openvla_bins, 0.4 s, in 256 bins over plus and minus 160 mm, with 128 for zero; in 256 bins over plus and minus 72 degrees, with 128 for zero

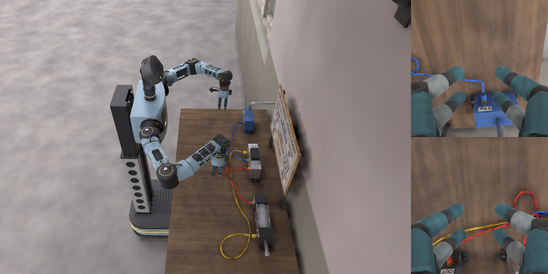R 56 178 1639, -9 69 72, 8 -72 69, 36, tips 19 -26 131, 19 26 131, -19 26 131, -19 -26 131. L 111 -207 1986, -3 69 72, 12 -71 69, 36, tips 19 26 131, 19 -26 131, -19 -26 131, -19 26 131. Base. Camera 2342, 1 -69 -72

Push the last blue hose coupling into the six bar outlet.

done
